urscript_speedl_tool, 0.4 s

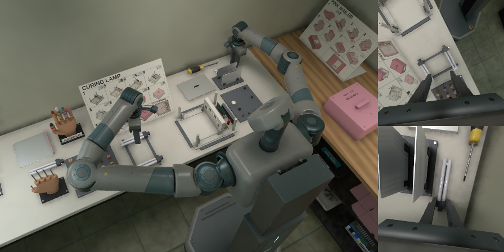R 328 1445 1455, 3 100 2, -46 0 89, 31. L -178 1277 825, 0 100 0, 13 0 -99, 60. Base. Camera 1464, 3 82 57, 100 -4 0

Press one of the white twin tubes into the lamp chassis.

speedl(in_tool([0.001, -0.001, -0.066, 0.00, 0.00, 0.00]), a=5) # right
rq_move(255) # right
speedl(in_tool([0.000, 0.000, 0.000, 0.00, 0.00, 0.00]), a=5) # left
rq_move(136) # left
set_base([0.000, 0.000, 0.000])
